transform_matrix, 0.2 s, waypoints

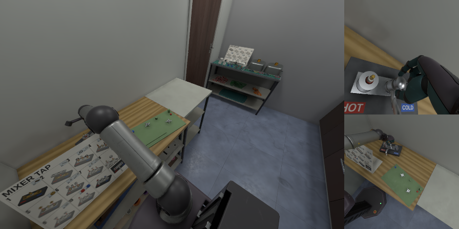R 793 21 110, 1 0 -100, 100 -4 1, 18, tips 10 25 125, 20 71 125, 6 45 69, -10 42 62, -22 41 56. Base. Camera -4 90 756, 46 -56 -68, -77 -64 0
matrix: 0.043 0.999 0.012 0.793 0.999 -0.043 -0.004 0.021 -0.003 0.012 -1.000 0.110; gripper: 0.018; thumb: 0.010 0.025 0.125; index: 0.020 0.071 0.125; middle: 0.006 0.045 0.069; ring: -0.010 0.042 0.062; little: -0.022 0.041 0.056
base: 0.000 0.000 0.000

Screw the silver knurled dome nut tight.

matrix: 0.043 0.999 0.012 0.793 0.999 -0.043 -0.004 0.020 -0.004 0.012 -1.000 0.110; gripper: 0.008; thumb: -0.004 0.033 0.125; index: 0.033 0.063 0.125; middle: 0.006 0.045 0.068; ring: -0.010 0.042 0.061
